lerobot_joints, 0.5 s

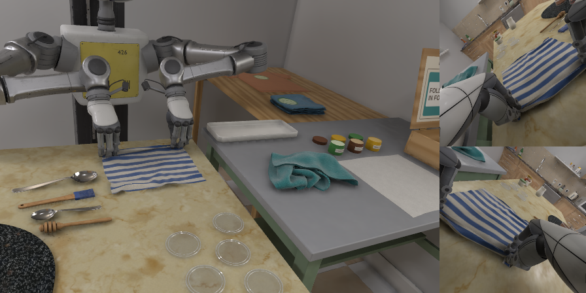R joints 70 53 -66 138 49 -97 95, 552 -100 779, 0 0 -100, 100 0 0, 0, tips 17 43 135, 27 54 136, 6 54 135, -12 52 132. L joints 87 58 -86 138 51 -84 104, 553 100 780, 0 0 -100, -100 0 0, 0, tips 17 -41 135, 26 -52 135, 6 -52 136, -11 -51 131. Torso joints 463. Base. Camera 1417 -285 1245, -76 48 -44, 48 87 13
{"right_j1.pos": 70.4, "right_j2.pos": 52.5, "right_j3.pos": -65.6, "right_j4.pos": 137.9, "right_j5.pos": 48.6, "right_j6.pos": -97.5, "right_j7.pos": 94.8, "right_grip.pos": 0, "right_thumb_x.pos": 17.3, "right_thumb_y.pos": 43.1, "right_thumb_z.pos": 134.7, "right_index_x.pos": 27.4, "right_index_y.pos": 54.4, "right_index_z.pos": 135.9, "right_middle_x.pos": 5.6, "right_middle_y.pos": 53.8, "right_middle_z.pos": 134.8, "right_ring_x.pos": -11.8, "right_ring_y.pos": 51.5, "right_ring_z.pos": 131.5, "left_j1.pos": 87.4, "left_j2.pos": 58.1, "left_j3.pos": -85.7, "left_j4.pos": 138.5, "left_j5.pos": 51.2, "left_j6.pos": -83.7, "left_j7.pos": 104.4, "left_grip.pos": 0, "left_thumb_x.pos": 16.9, "left_thumb_y.pos": -40.7, "left_thumb_z.pos": 134.7, "left_index_x.pos": 25.9, "left_index_y.pos": -51.8, "left_index_z.pos": 135.0, "left_middle_x.pos": 6.4, "left_middle_y.pos": -52.1, "left_middle_z.pos": 135.8, "left_ring_x.pos": -11.2, "left_ring_y.pos": -51.3, "left_ring_z.pos": 131.2, "t1.pos": 462.7, "forward.pos": 0.0, "left.pos": 0.0, "turn_left.pos": 0.0}

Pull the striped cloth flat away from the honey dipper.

{"right_j1.pos": 70.1, "right_j2.pos": 52.3, "right_j3.pos": -66.0, "right_j4.pos": 137.5, "right_j5.pos": 48.1, "right_j6.pos": -97.2, "right_j7.pos": 94.6, "right_grip.pos": 0, "right_thumb_x.pos": 19.2, "right_thumb_y.pos": 62.9, "right_thumb_z.pos": 126.7, "right_index_x.pos": 22.3, "right_index_y.pos": 41.6, "right_index_z.pos": 130.6, "right_middle_x.pos": 5.6, "right_middle_y.pos": 48.5, "right_middle_z.pos": 132.1, "right_ring_x.pos": -11.8, "right_ring_y.pos": 52.0, "right_ring_z.pos": 131.5, "left_j1.pos": 86.9, "left_j2.pos": 57.9, "left_j3.pos": -86.0, "left_j4.pos": 138.1, "left_j5.pos": 50.5, "left_j6.pos": -83.5, "left_j7.pos": 104.3, "left_grip.pos": 0, "left_thumb_x.pos": 18.7, "left_thumb_y.pos": -60.6, "left_thumb_z.pos": 126.8, "left_index_x.pos": 22.1, "left_index_y.pos": -41.6, "left_index_z.pos": 131.2, "left_middle_x.pos": 5.8, "left_middle_y.pos": -45.7, "left_middle_z.pos": 132.4, "left_ring_x.pos": -11.3, "left_ring_y.pos": -51.2, "left_ring_z.pos": 131.2, "t1.pos": 462.6, "forward.pos": 0.0, "left.pos": 0.0, "turn_left.pos": 0.0}
